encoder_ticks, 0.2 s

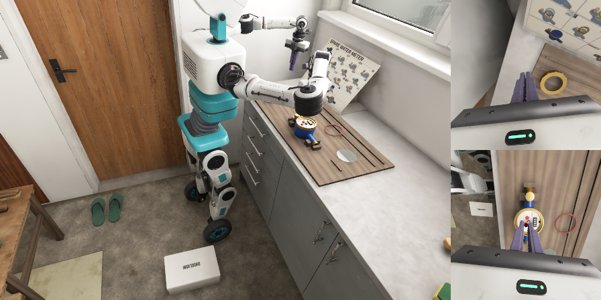R joints 125 72 -114 120 -76 92 -29, 372 -325 1044, 1 0 -100, 97 -25 1, 11. L joints 100 8 -96 43 -80 94 -122, 610 107 1039, 0 0 -100, 38 -93 0, 3. Torso joints 400. Base. Camera -406 -1061 1719, 33 66 -67, 90 -43 2
3466,2862,753,3410,1178,3099,1718,11,3181,2137,960,2540,1134,3120,655,3,400,0,0,2048

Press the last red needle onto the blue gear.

3462,2899,754,3405,1156,3119,1607,8,3181,2136,959,2539,1133,3120,655,7,400,0,0,2048
